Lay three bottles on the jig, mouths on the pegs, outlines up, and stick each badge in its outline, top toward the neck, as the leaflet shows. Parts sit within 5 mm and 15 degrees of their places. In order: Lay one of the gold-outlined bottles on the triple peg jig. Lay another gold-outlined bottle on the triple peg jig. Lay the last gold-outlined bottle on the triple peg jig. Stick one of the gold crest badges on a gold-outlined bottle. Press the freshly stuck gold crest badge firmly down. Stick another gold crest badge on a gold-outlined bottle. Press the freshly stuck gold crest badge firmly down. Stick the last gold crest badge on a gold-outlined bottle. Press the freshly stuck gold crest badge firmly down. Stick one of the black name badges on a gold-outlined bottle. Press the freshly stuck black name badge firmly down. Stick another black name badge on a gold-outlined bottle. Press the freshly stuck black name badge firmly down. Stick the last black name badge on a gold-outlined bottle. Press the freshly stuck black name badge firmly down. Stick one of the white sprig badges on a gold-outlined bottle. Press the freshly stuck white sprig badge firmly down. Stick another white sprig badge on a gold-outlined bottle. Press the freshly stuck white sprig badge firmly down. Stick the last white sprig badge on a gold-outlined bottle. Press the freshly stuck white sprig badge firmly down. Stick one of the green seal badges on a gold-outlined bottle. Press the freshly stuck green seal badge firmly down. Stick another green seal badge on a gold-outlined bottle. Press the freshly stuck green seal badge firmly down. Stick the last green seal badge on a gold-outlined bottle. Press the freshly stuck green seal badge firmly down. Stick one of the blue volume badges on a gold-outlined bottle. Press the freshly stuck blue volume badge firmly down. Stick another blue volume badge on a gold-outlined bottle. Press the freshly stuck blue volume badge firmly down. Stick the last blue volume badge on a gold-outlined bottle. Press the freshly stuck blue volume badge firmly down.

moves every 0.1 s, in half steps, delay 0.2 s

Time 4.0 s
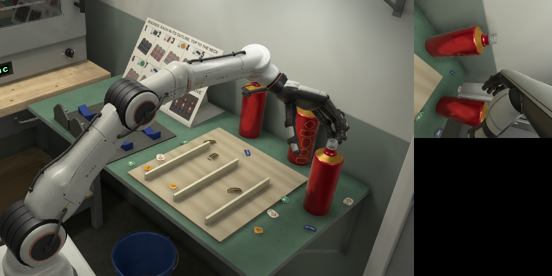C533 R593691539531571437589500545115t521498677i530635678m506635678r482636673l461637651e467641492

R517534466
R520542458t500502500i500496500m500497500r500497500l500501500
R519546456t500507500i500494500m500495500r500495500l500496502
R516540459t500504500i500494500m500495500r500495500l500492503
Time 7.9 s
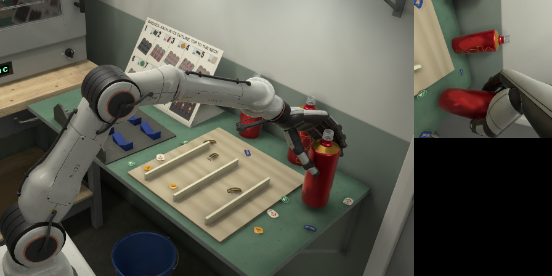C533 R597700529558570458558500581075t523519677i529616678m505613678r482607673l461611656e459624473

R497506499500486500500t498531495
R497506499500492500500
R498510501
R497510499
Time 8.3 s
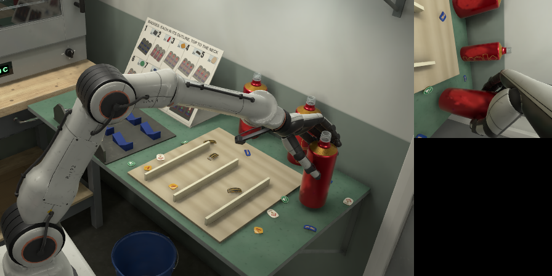C533 R596702530565570470541500591075t523519677i529616678m505613678r482607673l461611656e457623469

R497508499
R497502499t498529495i500483498m501489498r500499500
R499500498t499514498i500492499m500495499
R497500499t501500500i499500500m499500500r500500499
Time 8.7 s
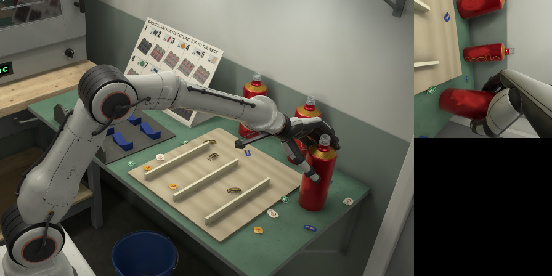C533 R596705530565570472540500592075t522519677i529616678m505614678r482607673l461611656e458623470

Rt501499500i500501500m500501500r500501500l500501500
Rt501499500i500502500m500502500r500502500l500502500
Rt500499500i500502500m500502500r500503500l500503500
Rt500498500i500503500m500503500r500504500l500504500
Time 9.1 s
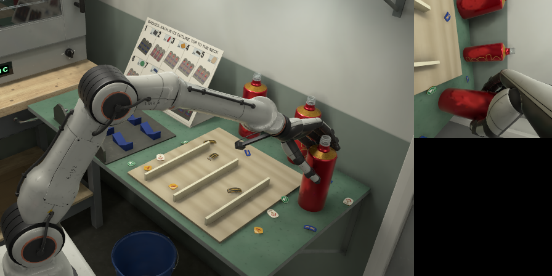C533 R596706530565570472540500592079t522516677i529618678m505615678r482608672l461611656e458623470

Rt500491500i500509500m500510500r501510501l500514500
Rt500487500i500513500m500513500r500520500l500516498
R499498498t500484500i500515500m500516500r500521500l501516496
Rt500490500i500509500r500515499l500510496
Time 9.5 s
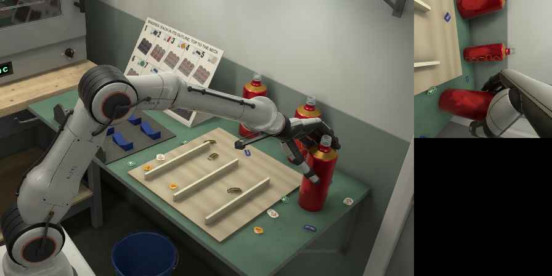C533 R596706531565570472540500592092t522511677i529625678m505622678r482617673l460624656e458623470

Ri500502500
hold
Rl500503499
hold
hold
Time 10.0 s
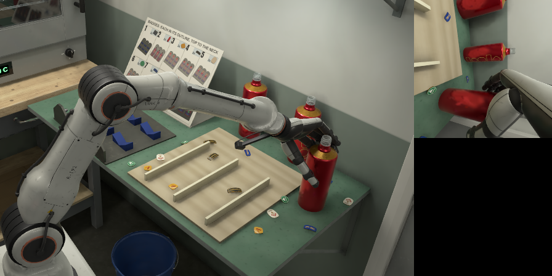C533 R596706530565570472540500592116t522498677i529635678m505635678r482635672l461634652e458623470

R486484504
R472470511
R459450521500502500500
R451442527501508502500
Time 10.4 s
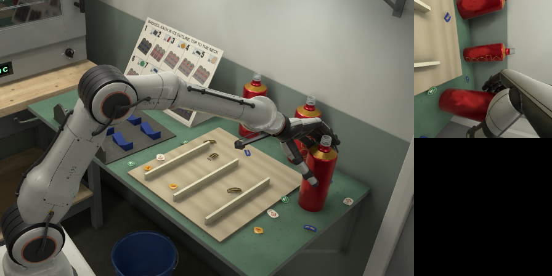C533 R595705531565570472540500592116t522498677i529635678m505635678r482635672l461637651e457623469

R462450527501518502500
R478466524500528500500
R490476525498538501500
R496474529498548501500
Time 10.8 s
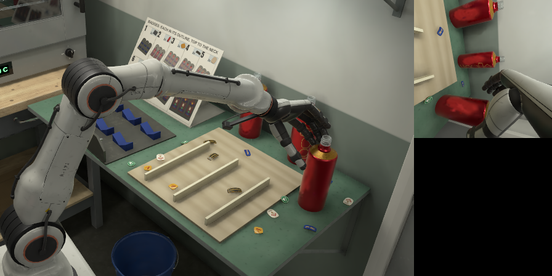C533 R586694536563571468546499589116t522498677i529635678m505635678r482635672l461637651e451619469

R504474531499552498500
R514482531499546498500
R520490528497540499500
R524500518497534499500
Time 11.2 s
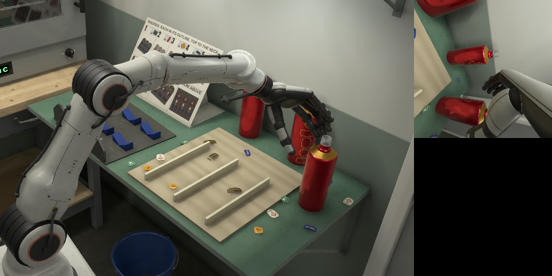C533 R585689541548571449573500569116t522498677i529635678m505635678r482635672l461637651e455626480

R525512506499528498500
R521518492499516498500
R512516488
R504508489
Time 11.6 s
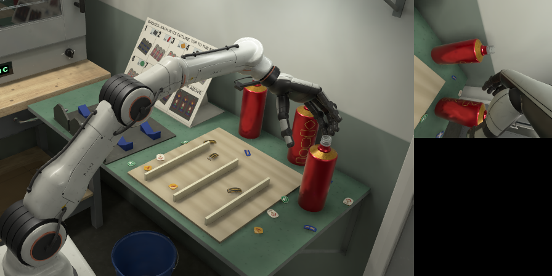C533 R589689545532572438589500547116t522498677i529635678m505635678r482635672l461637651e466640494

hold
R499500498
hold
hold
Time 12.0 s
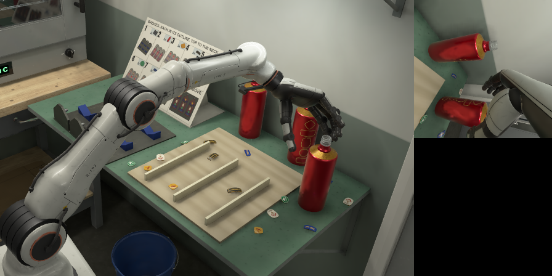C533 R591691543532571437589500545116t522498677i529635678m505635678r482635672l461637651e467642494

R503508488
R507518477
R512532465498500501500
R517542457t499503500i500497500m501498500r500497500
R520546453t499505500i500495500m501496500r500494500l500495502
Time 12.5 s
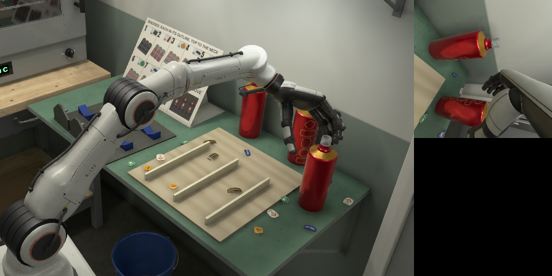C533 R592694541532571437589500545116t522498677i529635678m505635678r482635672l461637651e467641493

R518540458t500505500m500496500l500492503
R511528471t500505500i500495500m500495500r500494500
R507516481t500505500i500496500m500495500l500498501
R503504492m500495500l500499500
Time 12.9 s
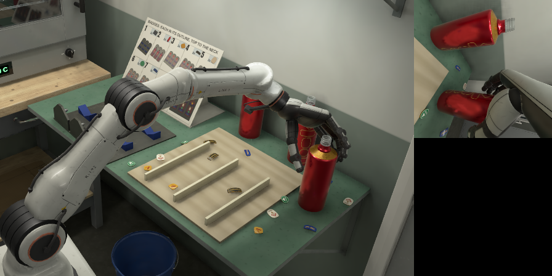C533 R596703533531571436589501545108t521502677i529630678m506632678r483630672l461632653e468639490

Rt500506500i500497500m500499499
Rt500501500i500499500m500499500
Rt500505500i500497500m500498500r500495500l500496501
Rt500501500r500497500l500494501
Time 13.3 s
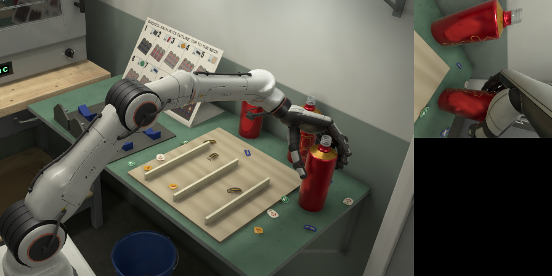C533 R597706530531571437589501545098t521508677i529626678m506627678r483627672l461628654e469639489

Rt500504500i501495500m500495500r500495500l500492501
Rt500504500i501495500m500495500r500495500l500494500
Rt500504500i500495500m500495500r500495500l500495500
Rt500504500i500495500m500495500r500495500l500495500
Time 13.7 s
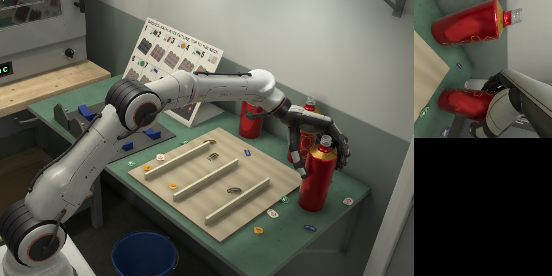C533 R597706530531571437589501545091t521511677i530623678m506624678r483623672l461622655e469639489

Rt500504500i500495500m500495500r500495500l500495500
Rt500504500i500499500m500495500r500495500l500495500
Rt500499500m500495500r500495500l500495500
Rm500495500r500495500l500495500
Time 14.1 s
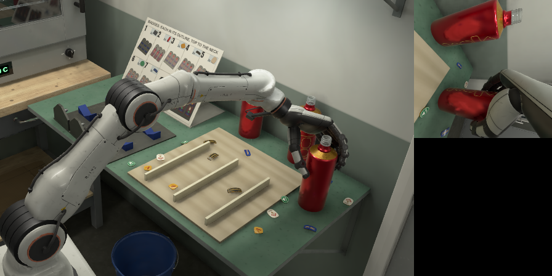C533 R597706530531571437589501545081t521516677i530617678m506617678r483616672l461615655e469639489

Rt500502500i500499500m500499500r500498500l500502500
Rt501514499i500493500m500497499
Rt501526497i499487499m500494498
Rt502531495i499484498m500491498
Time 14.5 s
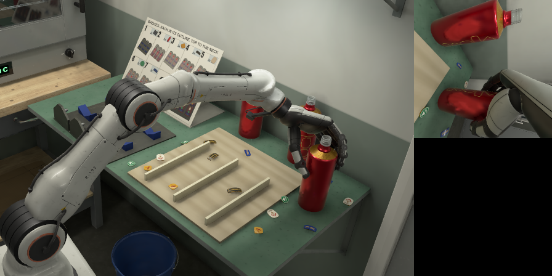C533 R597706530531571437589501545080t521515677i530617678m506614678r483611672l461610655e469639489

R497486499500498500500
R496474500499492498500t502531495i500481498m500489498r500497500l500497500
R491464504501476497500
R485466509502462499500l500498500
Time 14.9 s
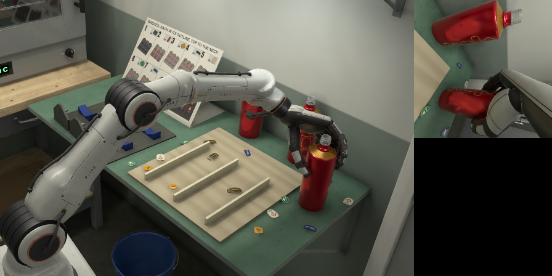C533 R597705530532571437589501546075t522519676i530617678m506614678r483611672l461614655e468639488

R482482513500460500500
R485504511501466502500
R491516509503478501500
R496514502
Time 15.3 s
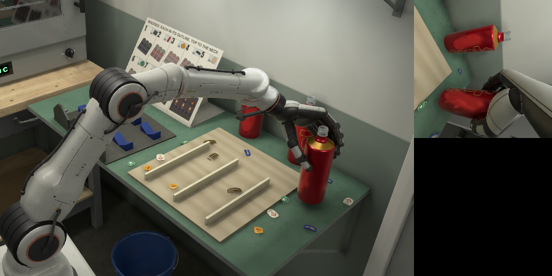C533 R595701534548570447574501567074t522519676i530617678m506613678r483608672l461611655e462630482

R497510499503498501500
R497508499
R497506499500500500500t499530495
R499506498t499523497i499485499m500492499
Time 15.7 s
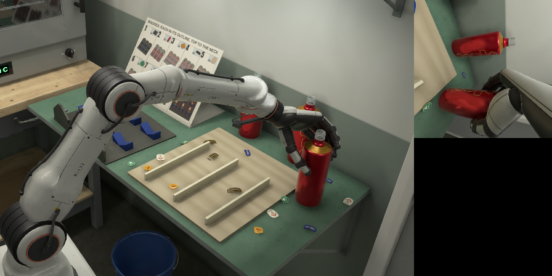C533 R594705535551571451569500572074t522519676i530617678m506613678r483608672l461611655e460628479

Rt500508500i500495500m500497500
Rt501499500i500501500m501500500r500501500
Rt501499500i500501500m500501500r500502500l500502500
Rt501499500i500502500m500502500r500503500l500503500
Rt501498500i500502500m500502500r500503500l500504500
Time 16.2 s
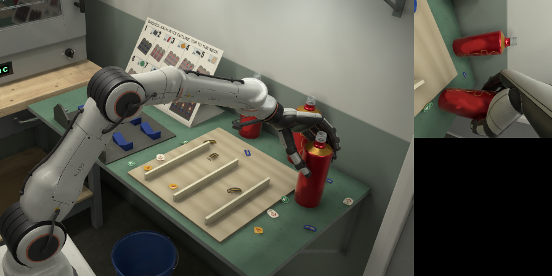C533 R594706534551570451569500572078t521518677i530618678m506615678r483609672l461611655e461628480

Rt501493500i500505500m500505500r500507500l500506500
Rt500489500i500510500m500512499r500516500l500516499
Rt499485500i500514500m500515499r500520500l500519497
Rt499487500i500513500m500514500r500518500l500515496
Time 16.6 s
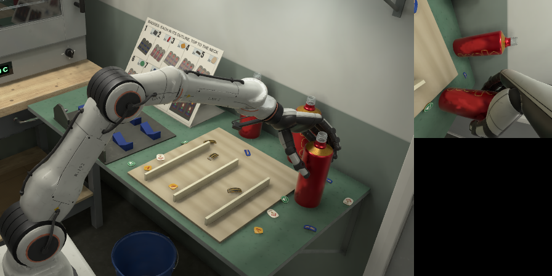C533 R594706535551570451569500572087t522513677i530622678m505619678r483615672l461618655e461628480

Ri500506500
Ri499500500m500503500
hold
Ri500499500
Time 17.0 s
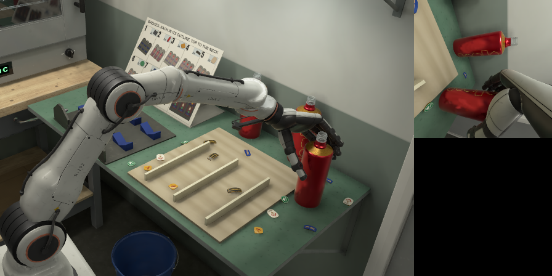C533 R594706535551570451569500572116t521498677i530636678m505635678r483636673l460636651e461628480

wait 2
R498502501496506497500
R500508504491514491500t500503500i500498500m500497500r500497500l500498501
R501522511481526483500t500506500i500496500m500495500r500495500l500496502
R499530516469536477500i500496500m500495500r500495500
R500530518467538476500t500505500i500496500m500495500r500495500l501496501
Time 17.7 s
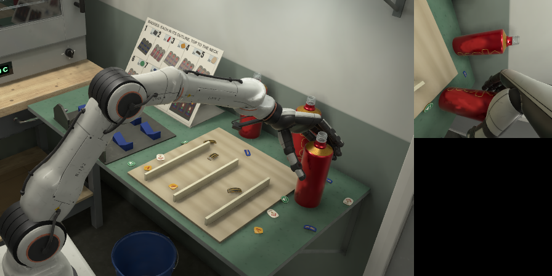C533 R594707535551568446573500569115t521498677i530634678m505634678r483635673l460636651e462630482

R501526515468534480500t500504500i500495500m500495500r500495500l501497501
R500520509473526486500t500501500i500501500m501500500l500497501
R498516505482516491500t500507500i500497500m500498500r500495500l500496502
R498508501489508494500t500503500i500497500m500497500r500497500l500492501
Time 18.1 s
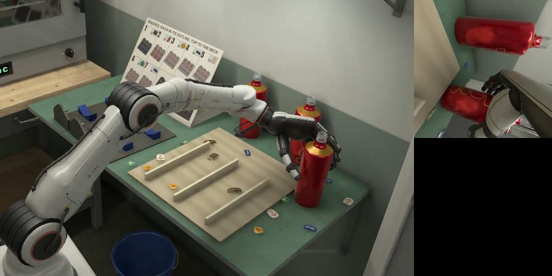C533 R594712536541547422589500546102t521505677i530629678m505628678r483628673l461631653e469648499

Rt500505500m500495500r500495500l500492501
Rt500505500i500495500m500495500r500495500
Ri500495500m500495500r500495500l500496500
Rt500504500i500495500m500495500r500495500l500496500
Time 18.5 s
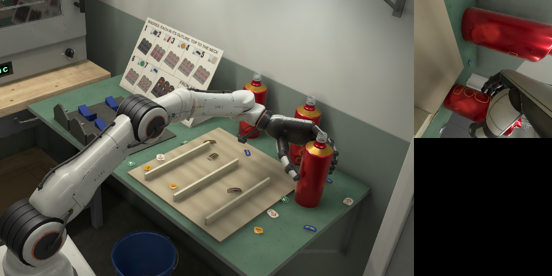C533 R594714537536538415592500539094t521510677i530625678m506624678r483623673l461622655e472657504

Rt500504500i500495500m500495500r500495500l500496500
Rt500504500i500495500m500495500r500495500l500496500
Rt500499500i500495500m500495500r500495500l500496500
Rt500499500i500495500m500495500r499500500l500496500
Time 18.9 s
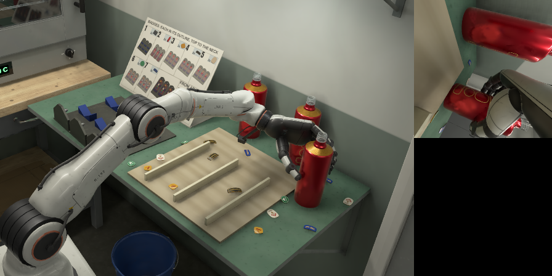C533 R594714537536537415592500539083t521514677i530619678m506618678r483617673l461617655e472657504

Ri500495500m500501500l500501500
Rt500509500i500498500m500499500r500499500l500501500
Rt501521498i500493499m500497499l500499500
Rt502532496i499487498m500492498r501496500l500499500
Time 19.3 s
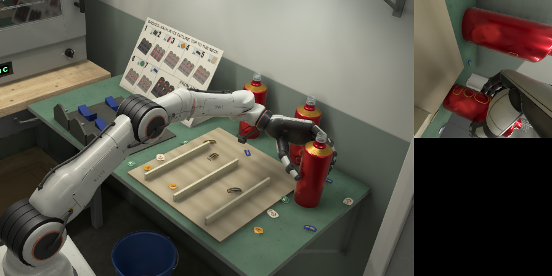C533 R594714537536538415592500539081t521513677i530614678m506615678r482615673l461614655e472657504

Rt502532496i499485499r500496500
Rt502532495i499483498m500490498l500499500
R497486499m500490499r500496499
R494472501i500483498r500495499
R473450508502496504500l500499500
R445432519505488511500t498532495l500499500
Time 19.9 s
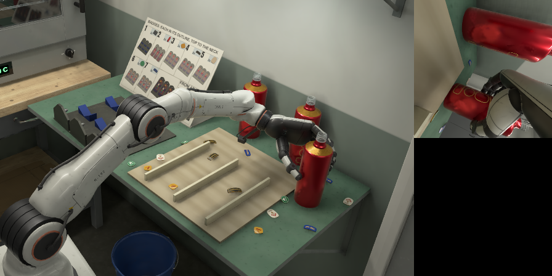C533 R594714537536538415592501539076t523517676i530615678m505614678r482614673l461614655e471657504

R418432532509482518500
R399446539510478526500
R388462544510474531500
R384468544512472534500t496532495l500499500
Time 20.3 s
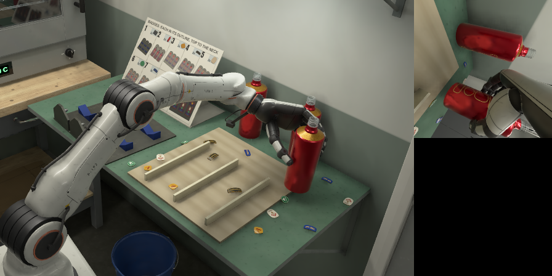C533 R583702542540543419588506547076t524517677i530615678m505614678r482613672l461613655e463643500

R384476544512470539500
R389480541514470540500
R396484538515468542500
R397486540516464543500
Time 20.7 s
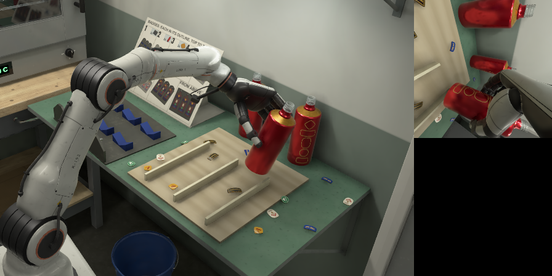C533 R558696553545558432571523566076t523517677i530614678m505614678r482613672l461613655e449627490

R403490537514464544500
R406492535515466546500
R408492535516464548500
R409492536517462550500
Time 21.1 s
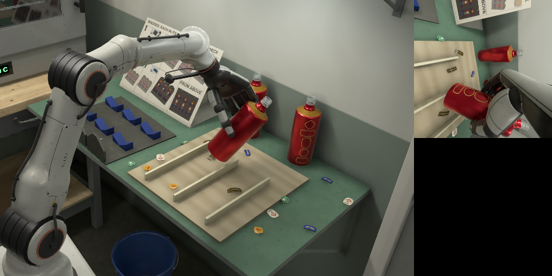C533 R535696563540577450541533585076t523517677i530614678m505614678r482613672l461613655e441620481

R410494538516462548500t496532495m501490498r501496500l501498500
R408498539516464548500
R406502540516464548500
R405502543516464548500
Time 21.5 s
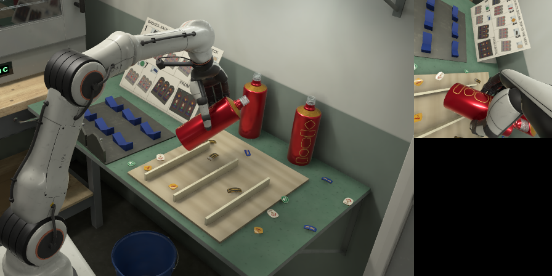C533 R514696572523592468502532595076t522517677i530614678m505614678r482613673l461613655e441619478

R401508544515464546500
R400512545514466544500
R395520545513468542500
R396526547512470539500
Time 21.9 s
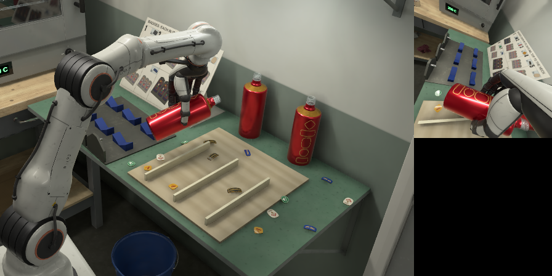C533 R491698582499598482466517593076t521517677i530614678m506614678r482614673l461614655e445622483

R398538546510474535500
R404550545508476532500
R421558535507480530500
R448562525507484523500t500532495
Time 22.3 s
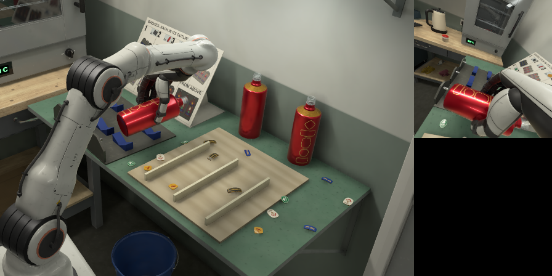C533 R467704593476596487443497582076t520516677i530614678m506614678r482614673l461614655e448629492

R474548510505492515500
R488534503
R497516499
hold
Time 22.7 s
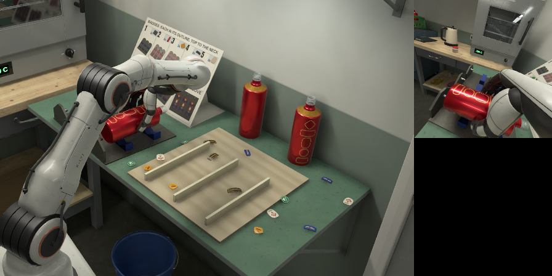C533 R454717599463592487434484574076t520516677i530614678m506614678r482614673l461614655e451637502

hold
hold
hold
hold
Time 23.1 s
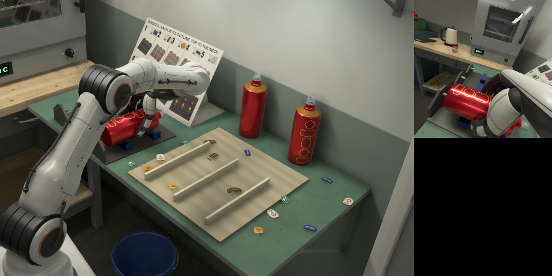C533 R454720599462591487435483574076t520516677i530614678m506614678r482614673l461614655e451638502

R503498501
R508500503
R508502503498500501500t501532495l499497500
R507502501
R503504501
R501506497
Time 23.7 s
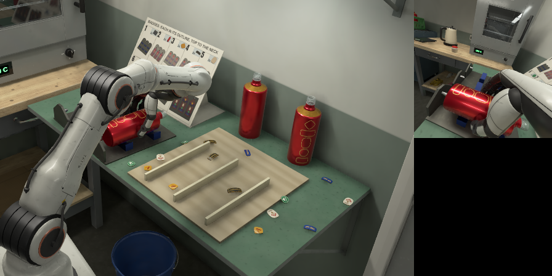C533 R455721600461591487435483574076t521516677i530614678m506614678r482614673l461614655e452639503

R499506498l500496500
R501506497
R501494497
hold
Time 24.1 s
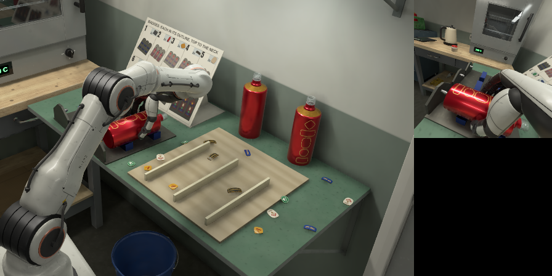C533 R455723601461591486435483574076t521516677i530614678m506614678r482613673l460613655e453640504

Rt500533495l500498501
hold
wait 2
Rl501499500
R503494501
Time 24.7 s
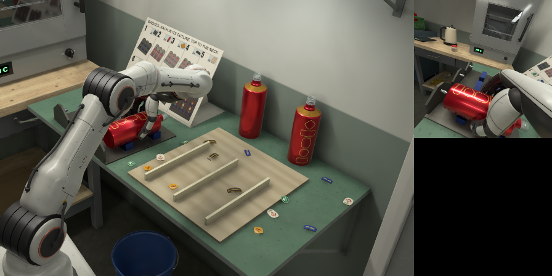C533 R455723601461591486435484574076t521516677i530614678m506614678r482613673l461613655e453640504

R509494505
R516494510
R520494515
R518494516
R515494513
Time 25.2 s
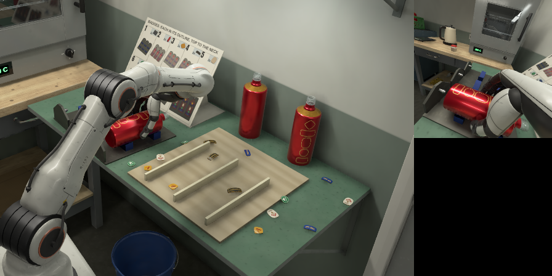C533 R457723602461591486435484574076t521516677i530614678m506614678r482613673l461613655e454642505

hold
R504494498
hold
hold
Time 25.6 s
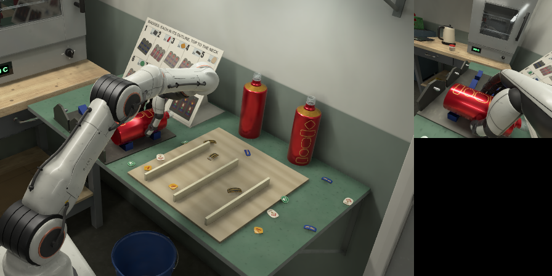C533 R460723605461591486435484574076t521516677i530614678m506614678r482613673l461613655e456646508

R499476498
R499452498500506500500
R500420496500524500500
R500400491502544499500
